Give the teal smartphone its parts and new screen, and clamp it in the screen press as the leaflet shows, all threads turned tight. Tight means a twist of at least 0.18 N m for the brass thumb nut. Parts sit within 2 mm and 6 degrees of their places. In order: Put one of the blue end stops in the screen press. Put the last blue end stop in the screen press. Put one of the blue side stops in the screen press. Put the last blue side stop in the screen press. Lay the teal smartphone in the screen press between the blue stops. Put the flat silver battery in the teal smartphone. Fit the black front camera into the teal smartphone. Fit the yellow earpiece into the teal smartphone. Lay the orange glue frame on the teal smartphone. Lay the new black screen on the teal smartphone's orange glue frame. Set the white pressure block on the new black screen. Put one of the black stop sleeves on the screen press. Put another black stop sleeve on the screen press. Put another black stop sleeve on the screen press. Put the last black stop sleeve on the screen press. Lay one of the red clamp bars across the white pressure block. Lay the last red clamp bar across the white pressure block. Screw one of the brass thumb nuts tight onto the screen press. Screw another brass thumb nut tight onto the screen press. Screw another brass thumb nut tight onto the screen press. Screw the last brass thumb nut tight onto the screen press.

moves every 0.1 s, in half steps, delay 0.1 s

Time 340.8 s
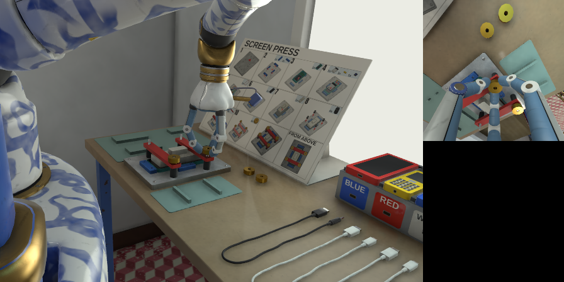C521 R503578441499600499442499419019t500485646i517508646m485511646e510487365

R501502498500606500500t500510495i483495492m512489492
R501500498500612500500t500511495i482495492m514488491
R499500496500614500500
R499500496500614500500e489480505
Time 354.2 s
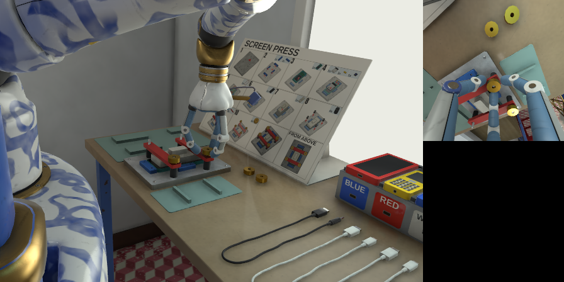C521 R503577440500600500461500408031t500477647i520512646m480512647e511490363

R500500500500492500500
hold
hold
R498498501500504500500t500503500i499499501m503498500
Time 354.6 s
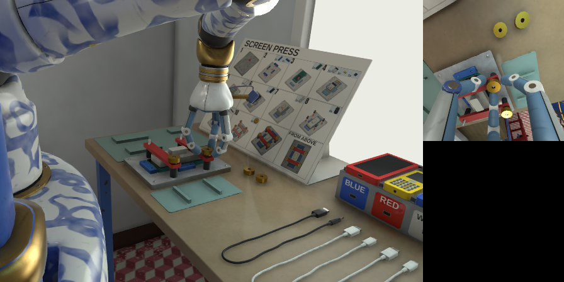C521 R503578440500600500472500404031t500477647i520512646m480512647e512490363

R500498500500506500500t500506500i497498501m505497500
R500500500500508500500i496498500m505497500
R500500500500516500500t500506500i495497500m505497500
R500500500500534500500t500501500i495497500m500499500
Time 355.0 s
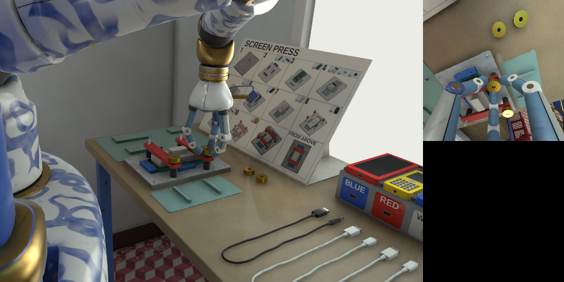C521 R503577440500600500469500405024t500481647i518510647m483510647e511490363

R500500500500558500500t500502499i498499499m503498498
R500500500500584500500t500507496i492496496m509494495
R500502500500602500500t500512494i487494492m514491492
R498500501500612500500t500515493i483492490m518488490
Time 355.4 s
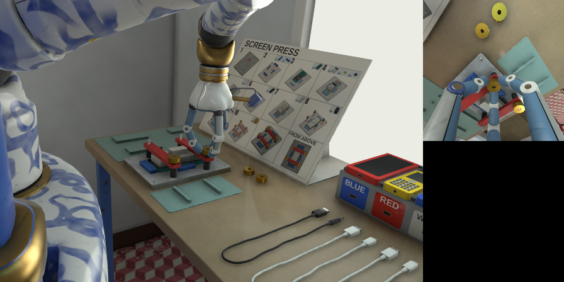C521 R503577440499600500433500426021t500482647i517508647m484510647e510487364

R498498499500614500500i483493491
R498498501500614500500m516488491
R498498501500614500500i482495492
R498500501500614500500m515488491
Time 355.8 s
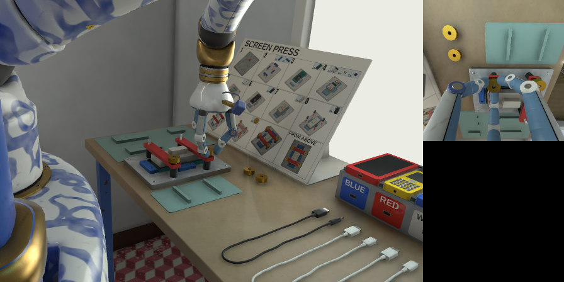C521 R503578440499600501400499500019t500483646i517506646m486510646e507481365

R498500501500614500500
R498498501501614502500i482496491
R498500501501614502500
R498500501500614500500
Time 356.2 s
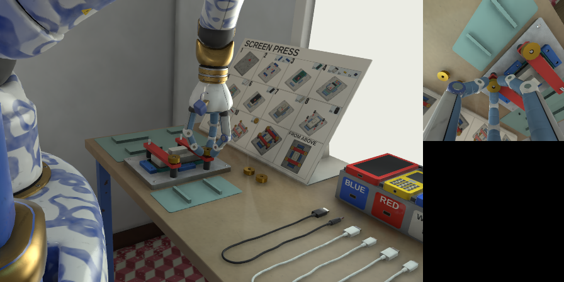C521 R503578440500600501434499575019t500483647i516507646m485509647e503474368

R499500502500614500500
R499500502500614500500
R499500502500614500500
R501500502500614500500
